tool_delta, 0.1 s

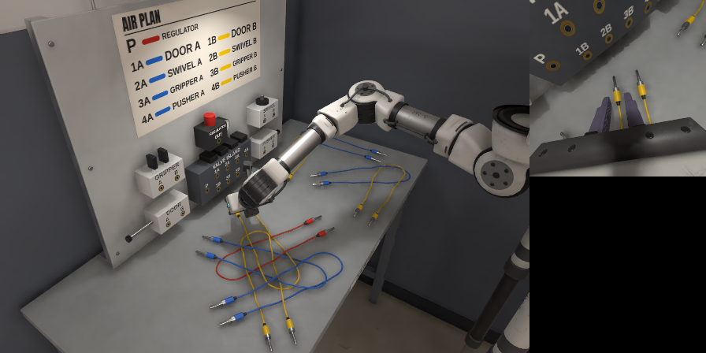R -70 703 844, -27 77 58, 91 0 42, 24. Base. Camera 1576, 0 57 82, 100 0 0

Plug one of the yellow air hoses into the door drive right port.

R498498524500500500497 B500500500
